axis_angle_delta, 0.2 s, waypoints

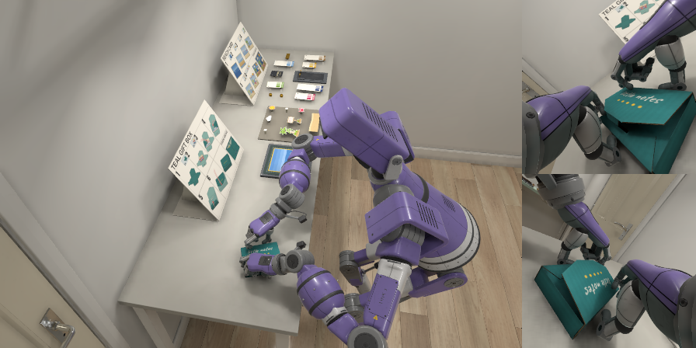R 513 80 23, 30 23 -93, 73 58 37, 28, tips 17 17 107, 16 76 108, 7 44 75, -10 40 66. L 512 179 18, 28 -6 -96, -93 22 -28, 27, tips 16 -17 106, 16 -76 107, 7 -43 74, -10 -40 66. Base. Camera 398 848 1163, 8 -70 -71, -100 -6 -4

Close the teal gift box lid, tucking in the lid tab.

right position: 0.1 -0.2 -0.2; rotation: -0.63 0.78 -0.01 1.0; gripper: 2.7; thumb: 0.0 0.0 0.0; index: 0.0 0.0 0.0; middle: 0.0 0.0 0.0; ring: 0.0 0.0 -0.1
left position: -0.1 0.0 -0.6; rotation: 0.29 0.94 0.16 0.9; gripper: 2.7; thumb: 0.1 0.0 0.0; index: 0.0 0.1 0.1; middle: 0.0 0.0 0.0; ring: 0.0 0.0 0.0
base: 0.0 0.0 0.0
